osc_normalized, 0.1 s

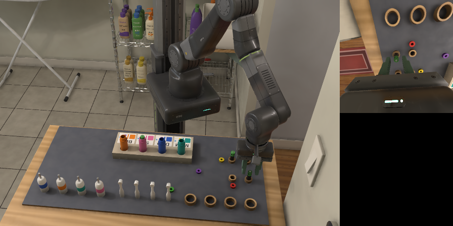R 591 28 63, 0 0 -100, -43 -90 0, 33. Base. Camera 1273 -495 1026, -72 25 -65, 33 94 0

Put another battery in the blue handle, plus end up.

[0.000, 0.000, 0.000, 0.000, 0.000, 0.000, 0.93, 0.000, 0.000, 0.000]
